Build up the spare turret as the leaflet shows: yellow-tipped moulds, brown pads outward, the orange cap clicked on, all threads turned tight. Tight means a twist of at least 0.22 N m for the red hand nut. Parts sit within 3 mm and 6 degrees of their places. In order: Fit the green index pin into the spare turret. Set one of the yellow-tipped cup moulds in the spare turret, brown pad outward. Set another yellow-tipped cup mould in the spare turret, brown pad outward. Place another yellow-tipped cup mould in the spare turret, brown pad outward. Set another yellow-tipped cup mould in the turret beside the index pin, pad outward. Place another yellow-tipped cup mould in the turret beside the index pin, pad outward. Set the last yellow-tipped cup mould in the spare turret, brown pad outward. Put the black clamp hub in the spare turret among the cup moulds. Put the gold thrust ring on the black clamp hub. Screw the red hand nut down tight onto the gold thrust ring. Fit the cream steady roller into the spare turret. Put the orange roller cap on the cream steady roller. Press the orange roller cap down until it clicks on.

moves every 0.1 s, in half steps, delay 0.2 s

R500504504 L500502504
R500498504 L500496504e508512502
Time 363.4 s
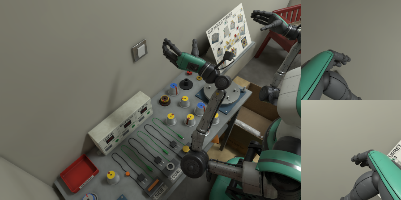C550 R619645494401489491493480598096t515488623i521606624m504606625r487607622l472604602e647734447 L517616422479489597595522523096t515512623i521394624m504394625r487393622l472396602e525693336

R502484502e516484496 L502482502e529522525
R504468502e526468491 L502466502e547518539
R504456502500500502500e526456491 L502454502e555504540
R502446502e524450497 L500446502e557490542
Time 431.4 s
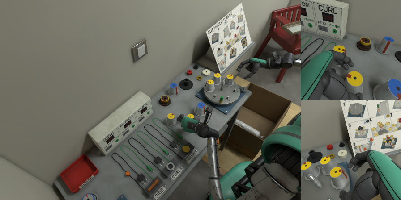C550 R612714472432571479472501596054t515512625i524581625m506581625r490540566l479539559e728684422 L531734411517571568597500476064t515493624i524414626m506414625r490459566l479461559e545698289

L502466496e481470479
L504468490e481466473
L505478482e487466464
L507488478502500500500e495468462
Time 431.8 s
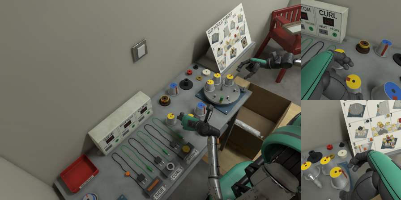C550 R612714472432571479472501596054t515512625i524581625m506581625r490540566l479539559e728684422 L531729411517571568597500476064t515493624i524414626m506414625r490459566l479461559e543696289

Le497474468
L502500498
hold
hold
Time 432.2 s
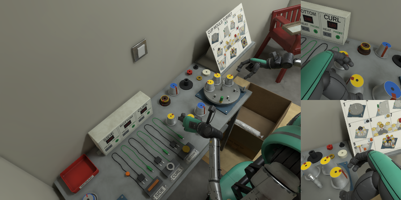C550 R612714472432571479472501596054t515512625i524581625m506581625r490540566l479539559e728684422 L532725406517571569597500476064t515493624i524414626m506414625r490459566l479461559e542692285

L498508510498498500500t500497500i500502500m500503500
L498514514t500494500m500502500
L497520520t501485499i500506500m500506499r500500498l500500499
L497528524t500497500i500501500m500501500r500501500l500500501
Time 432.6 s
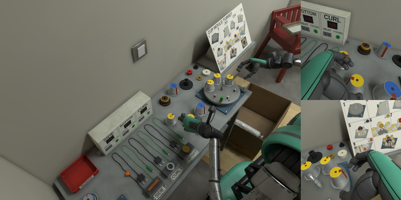C550 R612714472432571479472501596054t515512625i524581625m506581625r490540566l479539559e728684422 L532726407517571568597500476063t515493624i524414626m506414625r490459566l479461559e542692285

L495534522t500503500
L496534516t499500501i500502500m500502501r500500501
L498528510498500500500t500496500i500505500m500505500
L500520506t500495500m500505500
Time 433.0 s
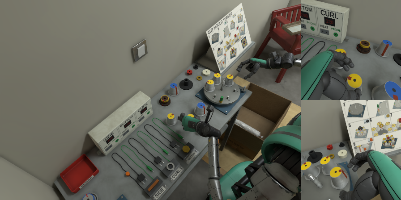C550 R612714472432571479472501596054t515512625i524581625m506581625r490540566l479539559e728684422 L531731410517571568597500476053t515486624i524417626m506417625r490460566l478461560e544696289

L500512504t500496500i500505500m500505500
Lt500501500i500505500m500505500
Li500505500m500505500
Li500506500m500505500
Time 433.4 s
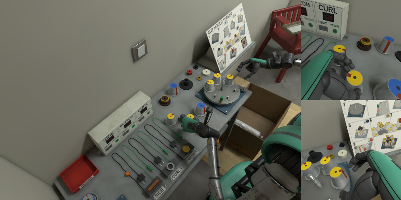C550 R612714472432571479472501596054t515512625i524581625m506581625r490540566l479539559e728684422 L531735411517572568597500476045t515483624i524422626m506423625r490460566l478461560e545698290

Li500506500m500505500
Li500506500m500505500
Li500506500m500499500
Lt500498500i500501500m500501500
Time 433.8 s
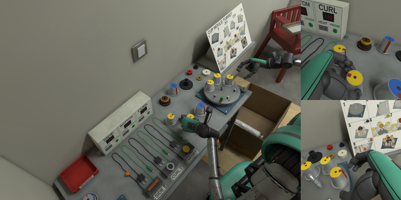C550 R611714472432571479472501596054t515512625i524581625m506581625r490540566l479539559e728684422 L531735411517572568597500476041t515484624i524429626m506428625r490460566l478461560e545698290

Lt501486498i499505498m500506498r500500498l501500498
Lt501476496i499510497m499511497r500500497l501500497
L500500504
L500488504t502477495i499511497m500510496r500500497l501500497
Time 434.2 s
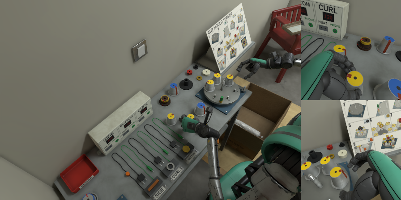C550 R612714472432571479472501596054t515512625i524581625m506581625r490540566l479539559e728684422 L531735411517572568597500476037t515484624i524432625m506431625r490460565l479461559e545698290

L500472504r500500497
L500448504t503477495i498512497m500511496l501500498e476470487
L500432504t503474493i498513496m499513495r500500497l500500498e472466489
L504430512t503471492i498515496m499514495l500500498e476476499
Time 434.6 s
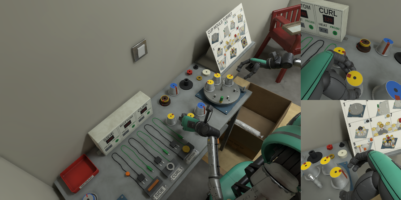C550 R611714472433571479472501596054t515512625i524581625m506581625r490540566l479539559e728684422 L531731411517572568597500476035t515482624i524432625m507430625r490460562l479461556e545698290

L511440526500498500500t503469491i498516495m500515494r500499497l500500498e486492514
L524450551500496500500r500499497l500499498e497516546
L538456573500496500500t504470491e508534574
L553468586500496500500e517540592
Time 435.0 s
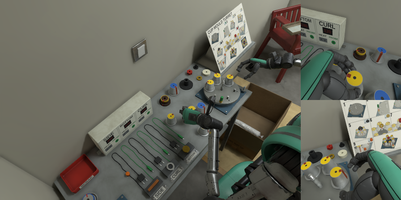C550 R611714472433571479472501596054t515512625i524581625m506581625r490540566l479539559e728684422 L532717414516572568597500478035t514482624i525433625m506431625r490460559l479461553e540695293

L561476588500496500500r500499499l500499499e525536595
L571482584500494500500e533528593
L578490576500494500500e539522585
L588500567500494500500r499499499l500499499e542518573
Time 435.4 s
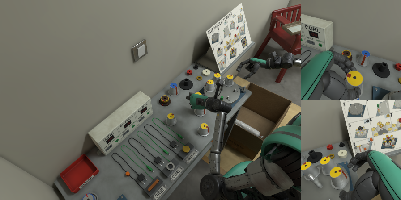C550 R611714472433571479472501596054t515512625i524581625m506581625r490540566l479539559e728684422 L543710432514572568598500480035t515482624i525433625m507431625r490459557l478459552e544704314

L592512557
L583524541500496498500
L569534524500496498500
L544538511
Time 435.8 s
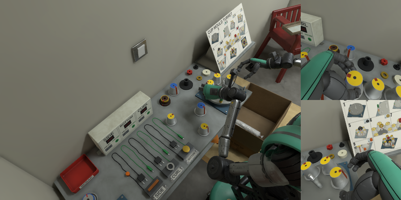C550 R612714472433571479472501596054t515512625i524581625m506581625r490540566l479539559e728684422 L561711445511572569599500484035t515482624i525433625m507431625r490458556l478458551e554708333

L522534505
L506520504
L502508502500500500500
hold
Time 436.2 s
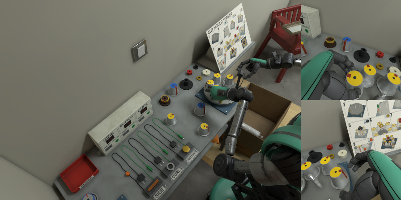C550 R612714472432571479472501596054t515512625i524581625m506581625r490540566l479539559e728684422 L569718446510572569599500486035t515482624i525433625m507431625r490458556l478458551e561711336

hold
hold
L502504502496498500500t505470492i497516495r500499500
L504506500492498500500
L504508502494498500500
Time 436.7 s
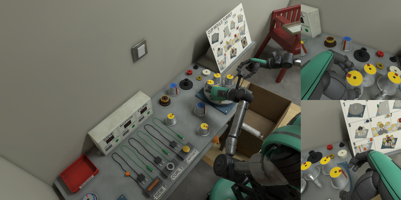C550 R612714472432571479472501596054t515512625i524581625m506581625r490540566l479539559e728684422 L569718446510572569599500486035t515482624i525433625m507431625r490458556l478458551e561711336

L502510504e490500488
L502512502
L500514502
L502512504
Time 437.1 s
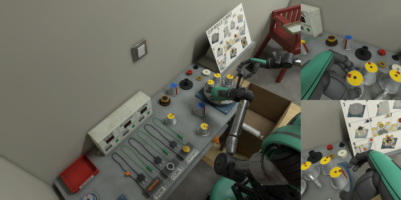C550 R612714472432571479472501596054t515512625i524581625m506581625r490540566l479539559e728684422 L570719446509574567599499487035t516482624i524433625m507431625r490457556l478458551e562711337

L502512504
L502512504
L502514502
L502514502
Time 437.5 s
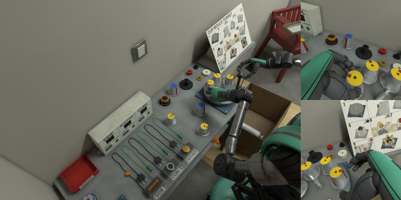C550 R611714472433571479472501596054t515512625i524581625m506581625r490540566l479539559e728684422 L569721446509574567599500487035t516482624i524433625m507431625r490457556l478458551e562711337

L500512502
hold
hold
Rt500498500i500502500m500502500 L500504504t502476495i498512497m499510497
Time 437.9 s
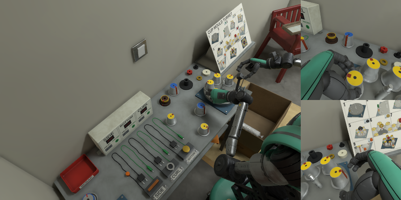C550 R611714472433571479472501596054t515512625i524581625m506581625r490540566l479539559e728684422 L570724446509574567599500487035t516482624i524433625m507431625r490457556l478458551e562711336

Lt501492499i499504499m500504499
Lt500501500i500499500m500499500
L502500504t500501500i500498500m500499500
L502488504t500501500i500498500m500498500
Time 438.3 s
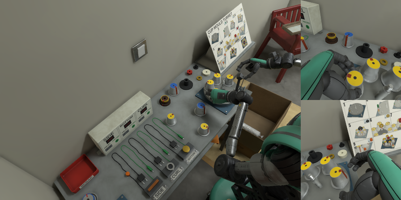C550 R612714472432571479472501596057t515510625i524582625m506583625r490540566l479539559e728684422 L570724446509574567599500487036t516483625i524432625m507431625r490457556l478458551e562711336

L500472504t500502500i500498500m500498500
L498468504500506500500t500504500i500493500m500494500r500501501l500501501
R498502502 L494472504500512500500t500506500i500489500m500490500r500501502
R490498492500498500500 L486478502500520500500t499503500i499491500r500502506l501502505e459488473
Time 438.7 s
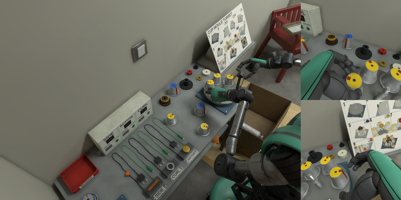C550 R612714472432571479472501596058t515510625i524583625m506583625r490540566l479539559e728684422 L570720446509574567599499487041t516485625i525429626m507428625r490457556l478458551e562711337

R481494479500494500500 L480480503500526500500t499501500r500501504l501501503e449484466
R467490461500490498500 L474482501502532500500t499499500l501501506e445480456
R452484445502486498500 L468484501502536500500r500502503
R440484432502484498500 L466486501502538500500r500502503l501501504
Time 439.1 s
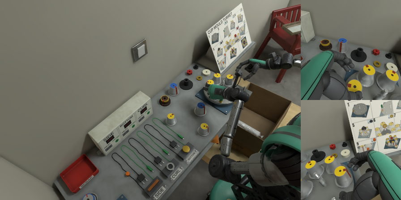C550 R609713468433571478469501595058t515510625i524583625m506583625r490540566l479539559e727685422 L567715446520574564596499471055t515489625i524419626m507419625r490459561l478460555e556709335

R434486422500482498500 L466488503500540500500r500501503l500500502
R431490418500480498500 L466490503500540498500r500500502l500500501
R431496418502478498500 L464490503500540498500
R429502418502478498500 L466492503502540498500r500499501
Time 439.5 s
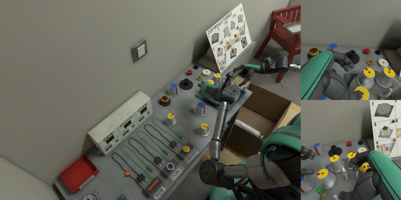C550 R596709452437572471458501591058t515510625i524583625m506583625r490540566l479539559e720691424 L561711445537573557584500446054t515488625i524419626m507419625r490461564l478461559e545703328

R429508418502478496500 L464492503502538500500r500499501
R431516418502478496500 L464492503500538500500
R431522418502478498500 L462492503500538498500
R431526420502478498500 L462494503500538498500
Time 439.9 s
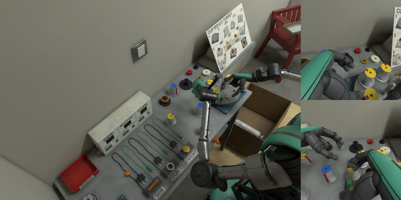C550 R581710434445574463444500583058t515510625i524583625m506583625r490540566l479539559e706700425 L554709445552573545565500424054t515488625i524419626m507419625r490460565l478461559e536695324

R431530420500478498500 L462494505500538498500
R434538422500478498500e421524484 L464492505502536498500
R436542426502480498500e425520482 L470492505502532498500
R442542434502484500500e433518478 L478496503500524500500
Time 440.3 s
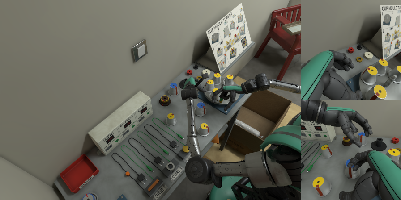C550 R567715416452576455432501573058t515510625i524583625m506583625r490540566l479539559e691706423 L546707444563572529542499409054t515488625i524419626m507419625r490460566l478461559e531688326

R450540444502486500500 L486498502500516500500
R465534461502490500500 L492500502500508500500
R477524477500494500500
R490514490500496500500
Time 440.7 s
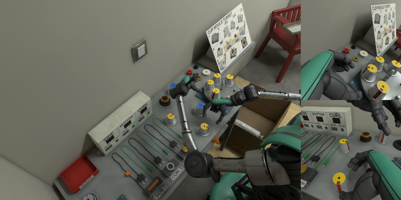C550 R556724401459577451423500564058t515510625i524583625m506583625r490540566l479539559e679709420 L542705444568571519528499404054t515488625i524419626m507419625r490460566l478461559e530685331

hold
hold
hold
R496508502
R490514500
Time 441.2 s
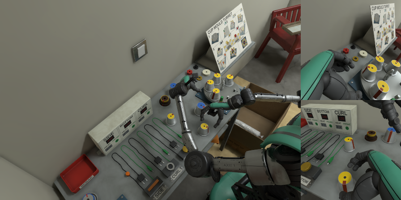C550 R553726399460577450422500562058t515510625i524583625m506583625r490540566l479539559e676710418 L542705444568571519527499404054t515488625i524419626m507419625r490460566l478461559e530685331

R482520499
R480526499498500498500
R482532499
R486534498t500503500i500497500m500498500
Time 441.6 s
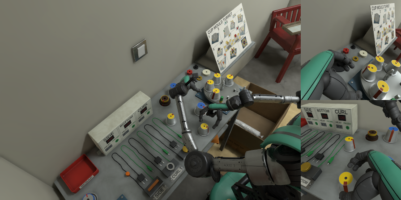C550 R551728398460577450422500562058t515510625i524583625m506583625r490540566l479539559e674711418 L542705443568571519527499404054t515488625i524419626m507419625r490460566l478461559e530685331

R494530500t500505500i500495500m500495500 L500502504
R498520502i500495500
R500512504t500504500i500495500m500495500
Rt500504500i500495500m500495500
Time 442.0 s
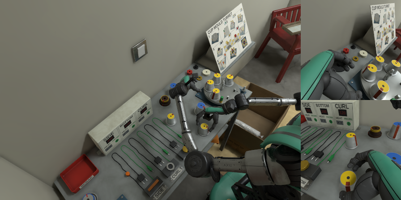C550 R548734397461577449422501562053t515512625i524580625m506581625r490540566l479539559e672711416 L542706443568571519528499404054t515488625i524419626m507419625r490460566l478461559e530685331

Rt500504500i500495500
Rt500504500i500495500m500496500
Rt500504500i500495500m500496500
Rt500499500i500495500m500496500
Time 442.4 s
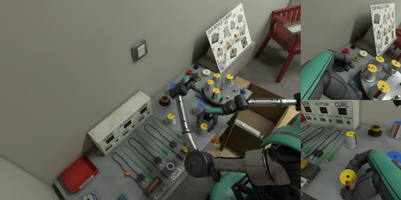C550 R548735397461577450422501562042t515517625i524574625m506575625r490540566l479539559e672711415 L542705444568571519528499404054t515488625i524419626m507419625r490460566l478461559e530685331

Rt500502500i499499500m501500500
Rt501514497i499495498m500495498r500500499l500500499
Rt502527493i498490497m500491497r500500497l501500497
Rt503534490i498486496m499486495
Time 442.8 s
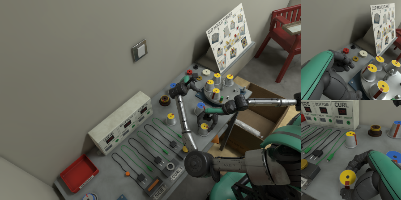C550 R548735397461577450422501562040t515517625i524570626m506573625r490540566l479539559e672711415 L542705444568571519528499404054t515488625i524419626m507419625r490460566l478461559e530685331

R502500504500502500500t502531490i498485496r500500497
R504490506500504500500t502531490i498484496m500485495r500500497l501500498
R508476512498508500500l501500498
R521458523498514500500r500500497l500500498
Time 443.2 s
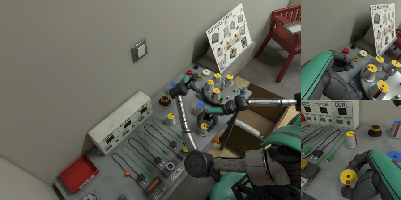C550 R548735397460577450422501563036t515521624i523570625m506573625r490540563l479539557e672712415 L542705444568571519528499404054t515488625i524419626m507419625r490460566l478461559e530685331

R533444537500520500500r500500497l500500498
R546436549500526502500
R554434558500532500500m499484495r500501497l500501498e524502501
R558434562500536500500e522500501
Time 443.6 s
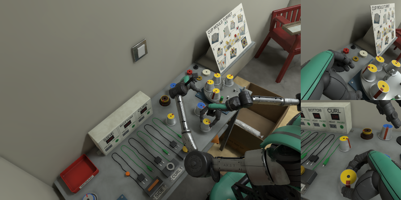C550 R552727402456577454429501570036t515521624i524570625m506573625r490540560l479539554e675712415 L542705444568571519527499404054t515488625i524419626m507419625r490460566l478461559e530685331

R560434564500536500500
R560436564500536500500
R560438564500536500500t504531491r499501499l500501499
R562442566498536500500
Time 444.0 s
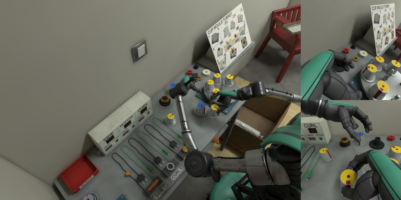C550 R563713414446577466448500585035t515521624i523570625m505573625r490541557l479540552e682712416 L542705444568571519527499404054t515488625i524419626m507419625r490460566l478461559e530685331

R562444568498536500500
R562448568500536500500r500502499e498494512
R562454568500534500500e498492516
R558468564500530500500
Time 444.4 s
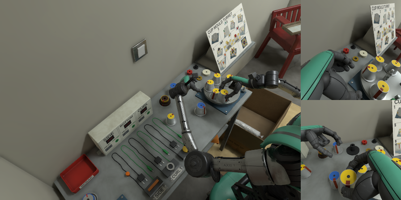C550 R575700428439577481471501596036t515521624i523570625m505572625r490542556l478541551e685711416 L542705444568571519527499404054t515488625i524419626m507419625r490460566l478461559e530685331

R548484555500526500500
R531508537500518500500
R519534521500512498500
R508562510
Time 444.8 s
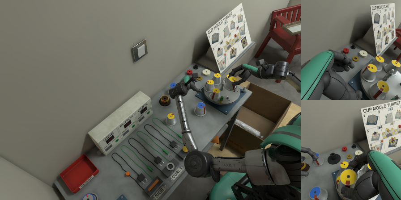C550 R587693441436576495493501600036t515521624i523570625m505572625r490543556l478541551e688710418 L542706444568571519527499404054t515488625i524419626m507419625r490460566l478461559e530685331

R504578504500502500500e535506473
R502584504e535504473
R502578504e527504475
R502562504e515506480
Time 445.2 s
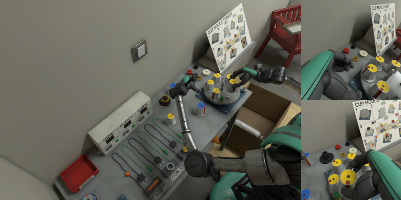C550 R589704443436577499498501600036t515521624i523570625m505572625r490543556l478541551e695711414 L542705444568571519527499404054t515488625i524419626m507419625r490460566l478461559e530685331

R502542502e506506486
R502522502e498504492
hold
R502502504
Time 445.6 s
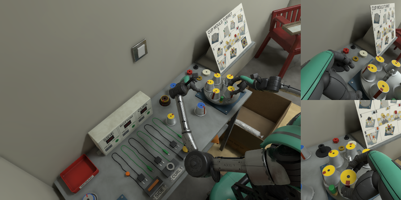C550 R589717443436577498498501600036t515520624i523570625m505572625r490543556l478541551e701711410 L542706444568571519528499404054t515488625i524419626m507419625r490460566l478461559e530686331

hold
hold
R500502504500500498500
R498504504502500496500t502531490
R498506504502498494500
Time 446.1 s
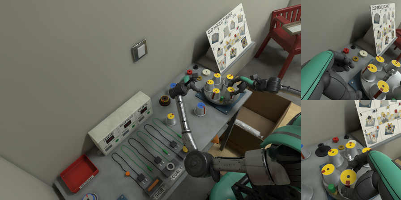C550 R589718443436577498498501600036t515520624i523570625m505572625r490543556l478541551e702711410 L542705444568571519528499404054t515488625i524419626m507419625r490460566l478461559e530685331

R498508502502498494500
R498510502
R500510502
R502512504
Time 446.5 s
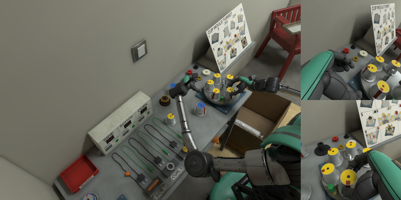C550 R589719443439579499498499600035t515521624i523570625m505572625r490543556l478541551e700711411 L542705444568571519528499404054t515488625i524419626m507419625r490460566l478461559e530685331

R502514504
R502512504
R502512504
R500512504
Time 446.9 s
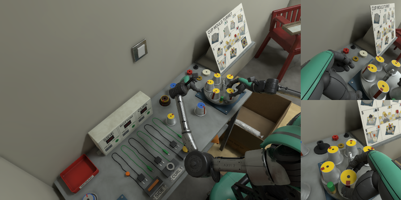C550 R589721443439579499497499600035t515521624i523570625m505572625r490543556l478541551e700711410 L542705443568571519528499404054t515488625i524419626m507419625r490460566l478461559e530685331

R500514504
R502514504
R502512504
R502508504
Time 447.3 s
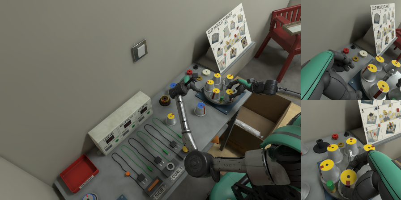C550 R589723443439579499497499600035t515520624i523570625m505572625r490543556l478541551e701711410 L542705444568571519528499404054t515488625i524419626m507419625r490460566l478461559e530685331

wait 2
Rt501516497i499492499m500492498
Rt499500500i500499500m500499500
Rt500499500i500501500m500501500
Rt500499500i500501500m500502500
R500504502t500499500i500502500m500502500
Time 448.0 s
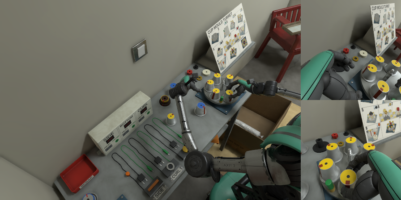C550 R589724443439579499497499600038t515519625i524571626m505573625r490543556l478541551e701711409 L542705444568571519528499404054t515488625i524419626m507419625r490460566l478461559e530685331

Rt500498500i500503500m500503500
Rt500492500i500509500m500508500r500498504l500500502
Rt500494500l500499503
Rm501504500r500498507l501498506
hold
Rt500501500r500500504l500500503
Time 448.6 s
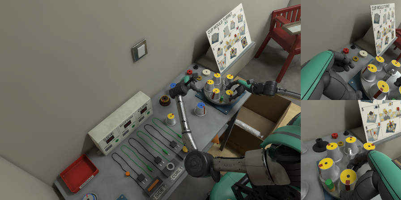C550 R589724443439579499497499600053t515512625i524579626m505581625r490541559l478541553e701711409 L542705444568571519527499404054t515488625i524419626m507419625r490460566l478461559e530685331

Rr500500502l500500502
R500494504r500500502l500500502
R500482504
R502470504r500500502
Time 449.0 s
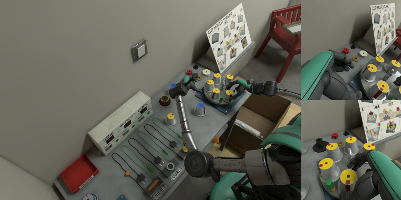C550 R589724443439579499497499600054t515512625i524581626m506582625r490541564l478540558e701711409 L542705444568571519528499404054t515488625i524419626m507419625r490460566l478461559e530685331

R502458502e476500515
R500456502
R500464502
R500478504
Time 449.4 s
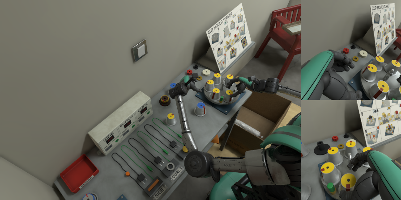C550 R589718443439579499498499600054t515513625i524581626m506582625r490541566l478539559e700711411 L542705444568571519528499404054t515488625i524419626m507419625r490460566l478461559e530686331

hold
hold
hold
B500503502
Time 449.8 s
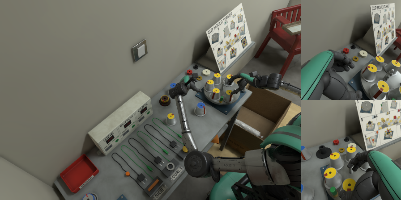C550 R589712443439579499498499600054t515513625i524581626m506582625r490541566l478539559e697711413 L542705444568571519527499404054t515488625i524419626m507419625r490460566l478461559e530686331

B502511507
B503522514
R494502500 B505534521
B506544527
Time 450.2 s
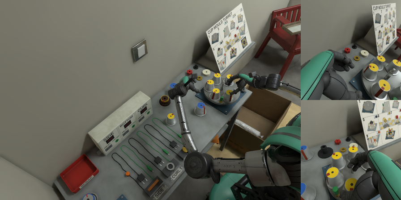C550 R586712442439579498496499600054t515513625i524581626m506582625r490541566l478539559e695711412 L539705441567571520529499404054t515488625i524419626m507419625r490460566l478461559e529686330

B507552532
B507557535
B507560537
B508559537
